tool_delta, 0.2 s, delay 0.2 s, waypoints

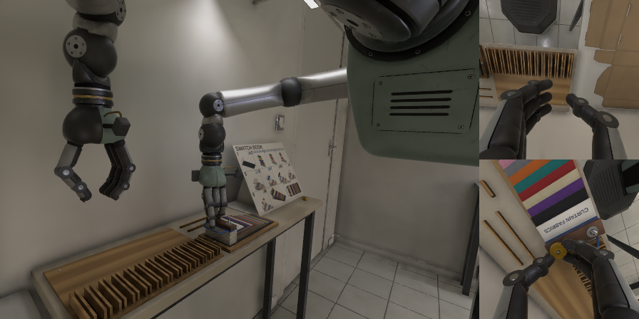R -75 261 682, 1 100 0, 45 -1 -89, 11, tips 0 -15 144, 23 14 146, 0 13 145, -23 78 145. L -249 126 415, 1 100 0, -63 0 -78, 21, tips 0 20 144, 23 -19 147, 0 -19 147, -23 -18 146. Base. Camera 1166, 1 14 99, 100 -5 0

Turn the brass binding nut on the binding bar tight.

R501498500500500524489t500519491i500485494m500485494r500500500 L500500500501500500501t500500500i500500500m500500500r500500500
